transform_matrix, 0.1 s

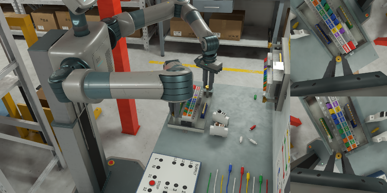R 432 27 74, 0 0 -100, 77 -64 0, 23. L 575 265 75, 0 0 -100, -85 52 0, 22. Base. Camera 624 -989 977, -25 76 -61, 97 24 -9
right matrix: 0.643 0.766 0.000 0.432 0.766 -0.643 -0.001 0.027 -0.001 0.001 -1.000 0.074; gripper: 0.023
left matrix: -0.521 -0.854 -0.001 0.575 -0.854 0.521 0.001 0.265 -0.001 0.001 -1.000 0.075; gripper: 0.022
base: 0.000 0.000 0.000

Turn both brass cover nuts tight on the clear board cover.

right matrix: 0.966 0.259 -0.002 0.431 0.259 -0.966 -0.002 0.026 -0.002 0.001 -1.000 0.075; gripper: 0.009
left matrix: -0.913 -0.408 0.000 0.575 -0.408 0.913 0.001 0.263 0.000 0.001 -1.000 0.076; gripper: 0.009
